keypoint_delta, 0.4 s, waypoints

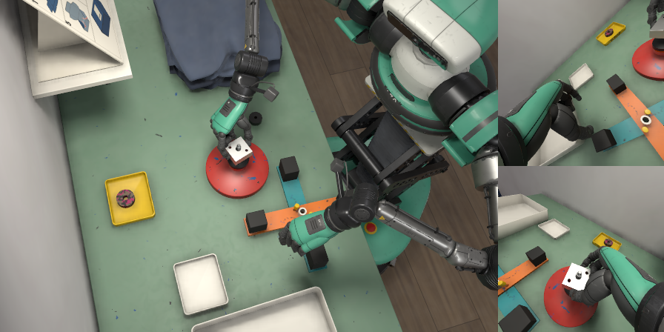R 28 1245 628, 25 91 -34, -81 1 -58, 31, tips 15 14 124, 14 76 125, 6 45 63, -10 42 56, -22 42 51. L 174 1216 389, 1 100 -1, 97 -1 25, 40, tips 15 -9 124, 15 -85 125, 6 -43 74, -10 -40 66, -22 -38 59. Camera 1369, 4 91 42, 100 -5 0

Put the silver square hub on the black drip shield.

R500525500488501491511501508t500505499i501495499m500500500r500501500l501500500 L500500500496499499504499501t500500501i500500500m500500500r500500500l501500500
